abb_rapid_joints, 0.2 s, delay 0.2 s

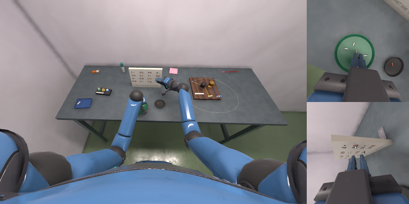R joints -5 22 79 52 -51 16, 713 -19 134, 65 68 -35, 0 -47 -88, 14. L joints -16 10 104 -9 -96 34, 545 120 46, 34 7 -94, 35 -94 6, 4. Torso joints 695. Camera 101 2 759, 55 2 -83, 3 -100 0
T_ROB_R: MoveAbsJ [-5.4,22.4,78.8,51.5,-51.3,15.9], vmax, fine, tool0;
T_ROB_R: g_MoveTo 13.6;
T_ROB_L: MoveAbsJ [-15.7,10.1,104.1,-8.9,-96.0,34.2], vmax, fine, tool0;
T_ROB_L: g_MoveTo 3.6;
Set_torso [695.4];

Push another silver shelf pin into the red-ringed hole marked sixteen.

T_ROB_R: MoveAbsJ [-9.6,11.9,92.0,46.9,-50.0,21.9], vmax, fine, tool0;
T_ROB_L: MoveAbsJ [-8.8,19.6,95.9,8.0,-93.9,23.6], vmax, fine, tool0;
T_ROB_L: g_MoveTo 0.0;
